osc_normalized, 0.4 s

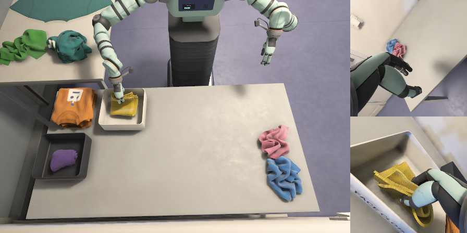R 569 -399 813, -9 0 -100, 100 1 -9, 7, tips 13 29 104, 18 48 105, 3 50 104. L 446 310 961, -9 0 -100, -99 8 9, 39, tips 13 -14 104, 18 -65 105, 3 -65 105. Base. Camera 1140 -103 1797, -42 -2 -91, 1 100 -3

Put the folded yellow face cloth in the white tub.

[-0.009, 0.000, -0.014, 0.006, 0.064, -0.001, 1.00, 0.000, 0.000, 0.000, 0.000, 0.000, 0.000, 0.000, 0.000, 0.000, 0.000, 0.000, 0.000, 0.000, 0.000, 0.000, 0.03, 0.000, 0.000, 0.000, 0.000, 0.000, 0.000, 0.000, 0.000, 0.000, 0.000, 0.000, 0.000]
